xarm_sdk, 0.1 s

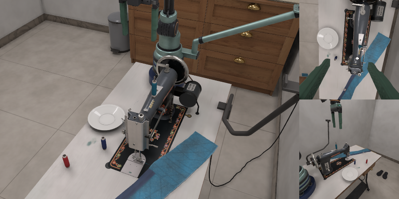R 345 13 414, 0 0 -100, 0 100 0, 80. Camera 1008 311 789, -70 -28 -66, -38 93 1
arm.set_servo_cartesian([345.4, 13.4, 413.8, 180.0, 0.0, 180.0])
arm.set_gripper_position(850)

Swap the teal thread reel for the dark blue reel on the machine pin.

arm.set_gripper_position(720)
